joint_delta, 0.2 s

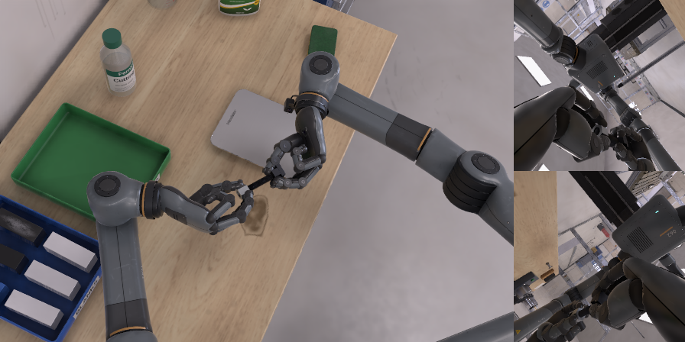R joints 78 6 -59 31 -27 108 -20, 496 190 251, -33 94 9, -92 -30 -24, 7, tips 17 37 123, 25 61 124, 6 61 124, -14 43 57. L joints 36 79 -45 81 -4 106 -7, 479 259 253, 23 -97 0, 97 23 -9, 12, tips 16 -33 123, 25 -61 124, 6 -62 124, -14 -43 56. Torso joints 656. Camera 88 456 1223, 39 -22 -89, -35 -93 8

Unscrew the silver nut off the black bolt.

R518597495650366397329493t504523491i499486495m499490496r500500500 L461498468540654465701488t503486495i499508497m500508497r500501501
